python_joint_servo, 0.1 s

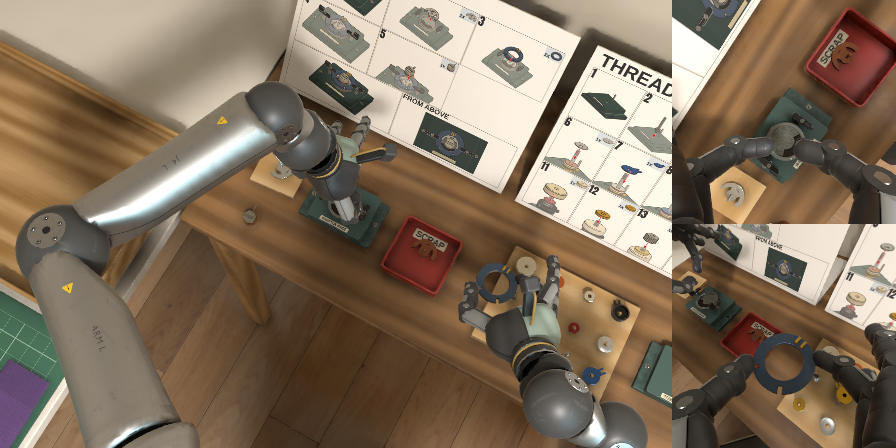R joints 7 -2 -20 126 -62 -78 143, 505 40 165, 64 42 -64, 55 -83 1, 51, tips 0 -35 145, 23 78 145, 0 34 146, -23 78 145. L joints 70 57 -74 94 -72 -5 150, 584 285 100, 21 -26 -94, -89 -45 -7, 16, tips 0 17 129, 23 -101 131, 0 -16 130, -23 -101 130. Torso joints 746. Camera 158 120 1271, 29 14 -95, 40 -91 -1
right.servo_j([0.124, -0.033, -0.352, 2.205, -1.074, -1.363, 2.488])
right.gripper.move(0.051)
right.move_thumb(0.000, -0.035, 0.145)
right.move_index(0.023, 0.078, 0.145)
right.move_middle(0.000, 0.034, 0.146)
right.move_ring(-0.023, 0.078, 0.145)
left.servo_j([1.230, 0.992, -1.286, 1.649, -1.254, -0.088, 2.610])
left.gripper.move(0.016)
left.move_thumb(0.000, 0.017, 0.129)
left.move_index(0.023, -0.101, 0.131)
left.move_middle(0.000, -0.016, 0.130)
left.move_ring(-0.023, -0.101, 0.130)
torso.move(0.746)

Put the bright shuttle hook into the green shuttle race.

right.servo_j([0.119, -0.048, -0.342, 2.207, -1.085, -1.370, 2.482])
right.gripper.move(0.037)
right.move_thumb(0.000, -0.024, 0.143)
right.move_middle(0.000, 0.016, 0.143)
left.servo_j([1.315, 0.963, -1.355, 1.536, -1.361, -0.131, 2.742])
left.move_thumb(0.000, 0.018, 0.129)
left.move_index(0.023, -0.103, 0.129)
left.move_ring(-0.023, -0.102, 0.129)
torso.move(0.744)
